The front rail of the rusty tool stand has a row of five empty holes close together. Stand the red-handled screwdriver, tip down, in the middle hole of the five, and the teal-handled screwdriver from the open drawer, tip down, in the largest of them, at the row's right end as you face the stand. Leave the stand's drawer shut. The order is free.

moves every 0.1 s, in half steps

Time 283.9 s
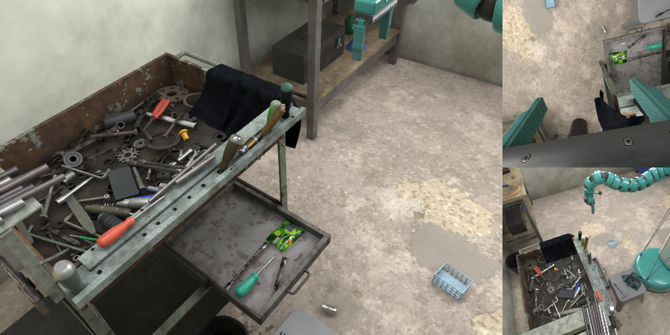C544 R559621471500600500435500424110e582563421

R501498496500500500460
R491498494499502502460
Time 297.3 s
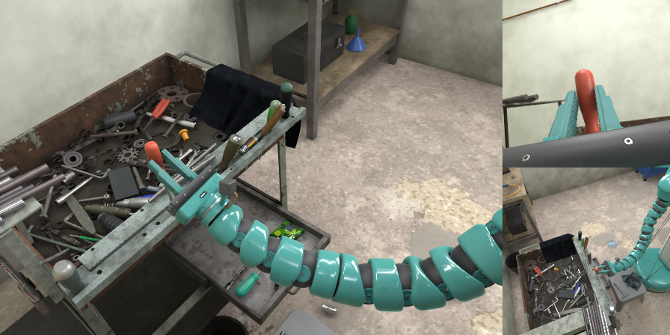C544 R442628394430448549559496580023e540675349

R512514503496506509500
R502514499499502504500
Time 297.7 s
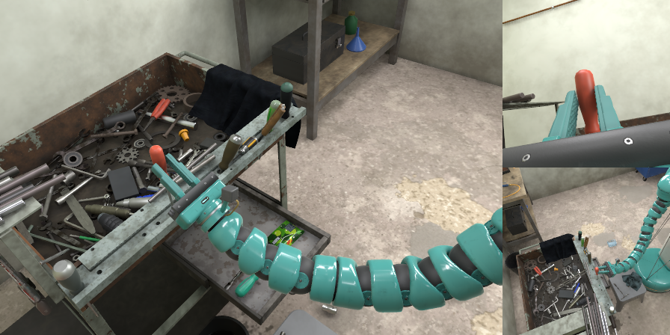C544 R444632395434446552562500579023e540677349

hold
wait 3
R502496499
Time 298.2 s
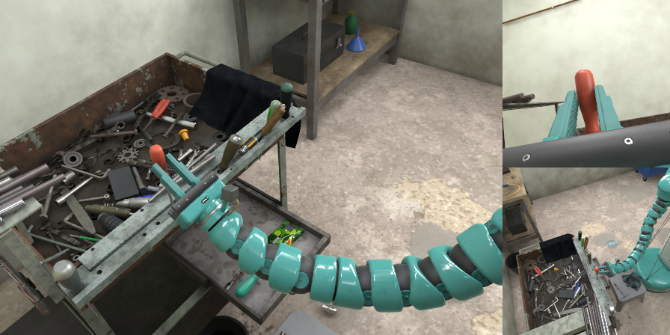C544 R444631395434446552562500579023e540677349

hold
hold
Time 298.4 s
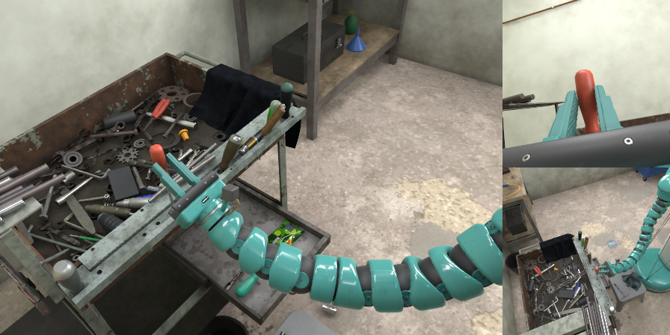C544 R444631395434446552562500579023e540677349

hold
R501500496504500501500
R501504496506500502500
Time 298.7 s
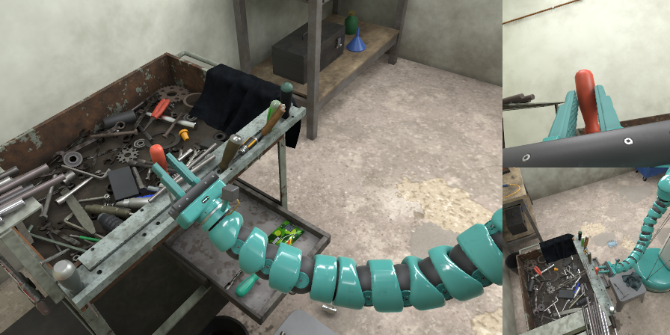C544 R444631395434446552562500579023e540677349

R501512498
R501518498504500501500
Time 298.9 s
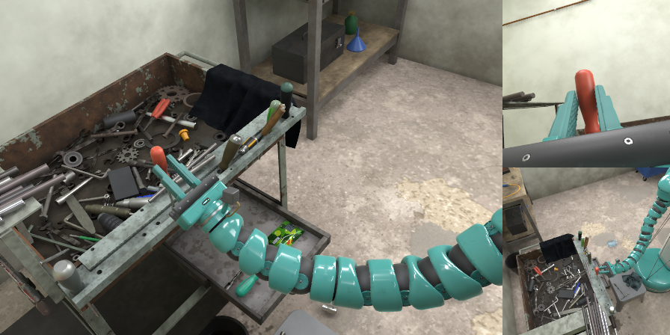C544 R444633395434444551562498579023e540678350

R499530498
R499542498
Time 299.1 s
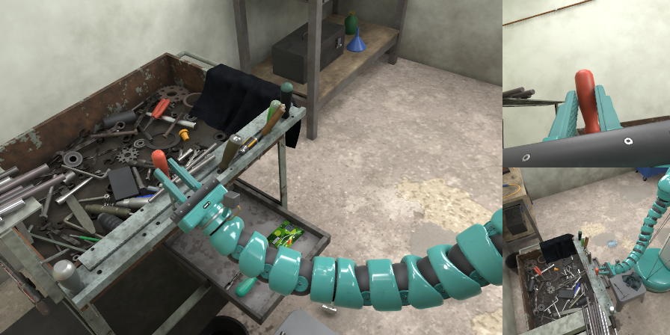C544 R444636395434443550562498579023e540679351

R501558498500502500500
R501570498500504500500
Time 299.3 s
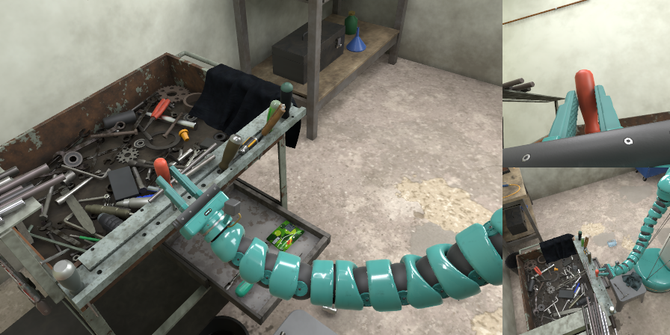C544 R444642395435443550562498578023e540681351

R501570498
R501564498
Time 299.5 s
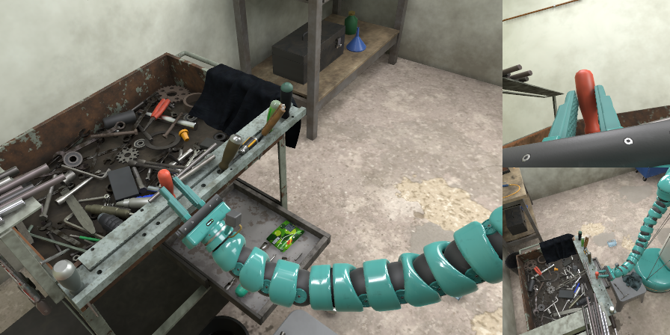C544 R444648395435443551563498578023e540683352

R502542499
R501524498
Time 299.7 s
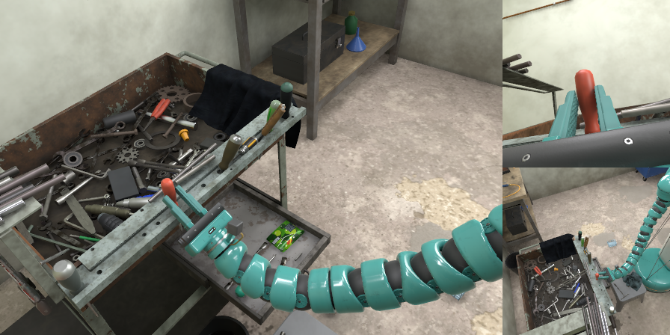C544 R444655394435443551563497578023e540684352

R500506500
R500502500
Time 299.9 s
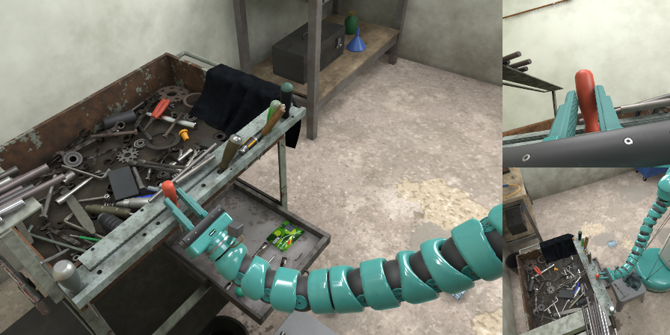C544 R444656395435443551563498578023e540684353

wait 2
R501498498500500500524
hold
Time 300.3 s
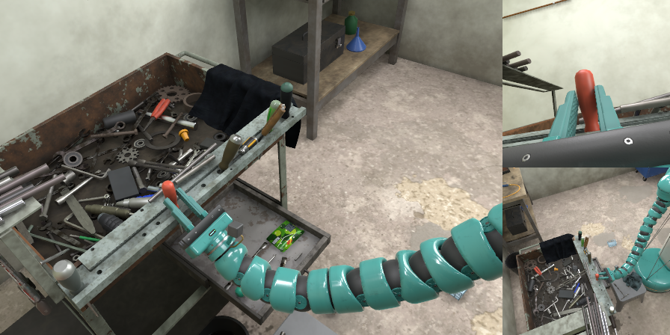C544 R444656395435443551563498578023e540684353

hold
hold
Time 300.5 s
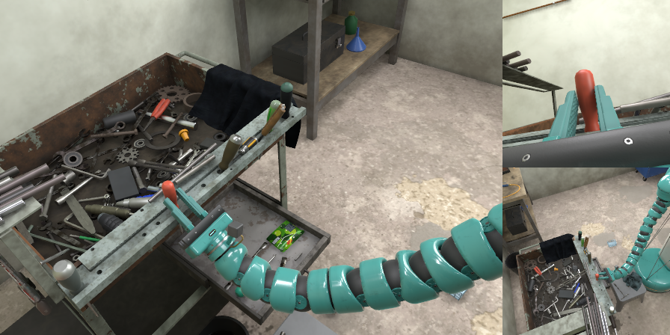C544 R444656395435443551563498578034e540684353

hold
hold
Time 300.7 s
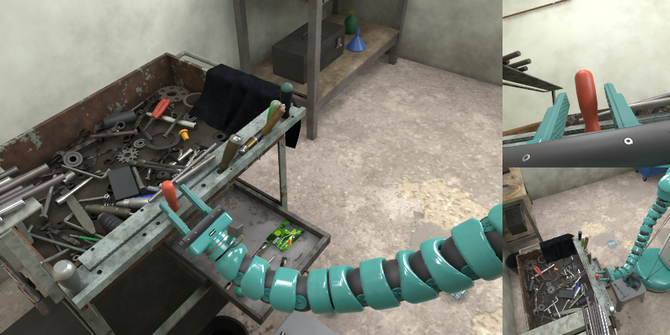C544 R444656395435443551563498578047e540684353

hold
R508498492
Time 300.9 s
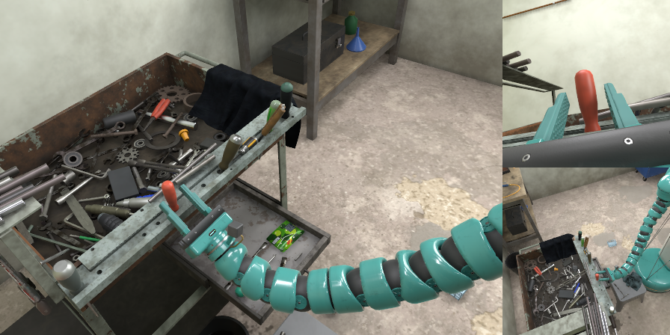C544 R444656395435443551563498578047e540684353

R519500482
R534504474501500496500
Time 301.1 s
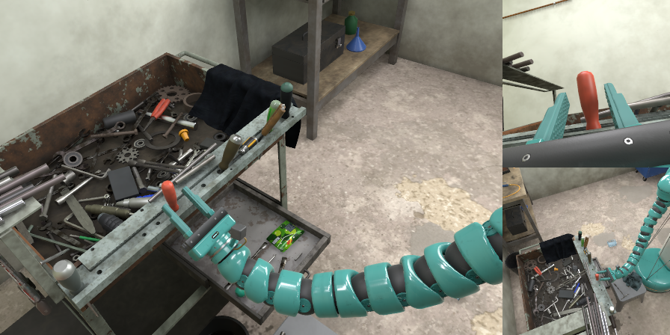C544 R446656392435444551563497578047e542686351

R545510470502498492517
R542524476502496484500
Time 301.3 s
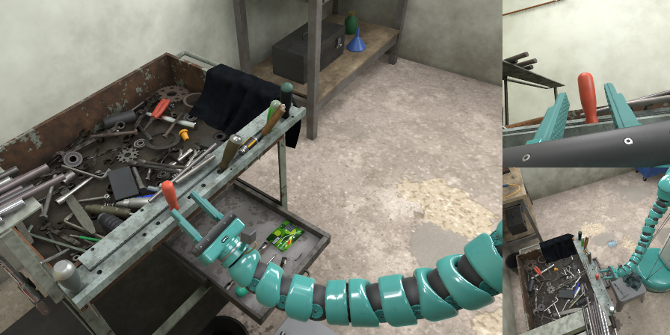C544 R451658390432447550562494578048e548690347

R535542484505494474500
R529552493506490469500
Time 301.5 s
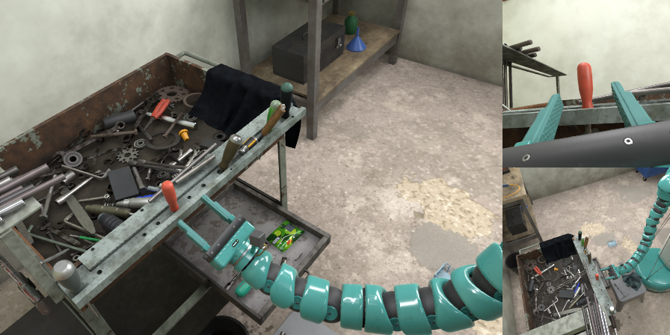C544 R454663389425453547559486580064e555694345

R525556500509488465500
R521560506508488463500
